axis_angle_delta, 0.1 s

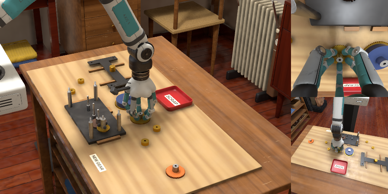R 577 21 793, 0 0 -100, 81 58 0, 32, tips 0 -24 146, 23 -7 147, 14 19 147, -14 19 147, -23 -8 147. Base. Camera -70 -1248 1748, 39 75 -53, 89 -46 1

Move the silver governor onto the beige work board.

position: 0.0 0.0 2.5; gripper: 2.7; thumb: 0.0 0.2 -0.1; index: -0.4 0.1 -0.2; middle: -0.3 -0.4 -0.2; ring: 0.2 -0.4 -0.2; little: 0.4 0.2 -0.2
base: 0.0 0.0 0.0
